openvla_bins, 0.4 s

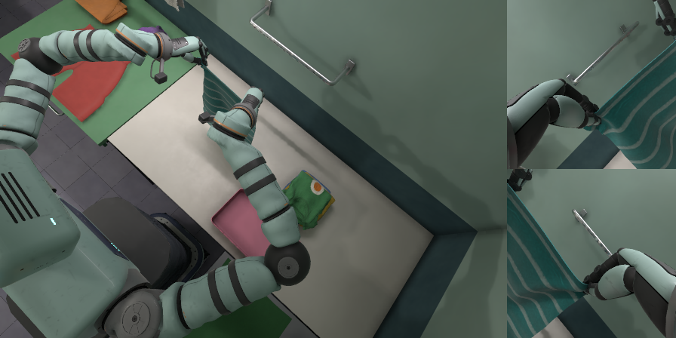R 1 -173 737, 9 -2 100, 49 -87 -6, 0, tips 9 39 103, 17 35 103, 3 43 107. L -141 -296 762, 29 18 94, -77 62 12, 0, tips 10 -38 105, 19 -41 105, 4 -43 106. Base. Camera 1037, 10 -31 -95

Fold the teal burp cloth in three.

128 128 128 128 128 128 0 128 128 128 128 128 128 128 128 128 128 128 128 128 128 128 0 128 128 128 128 128 128 128 128 128 128 128 128
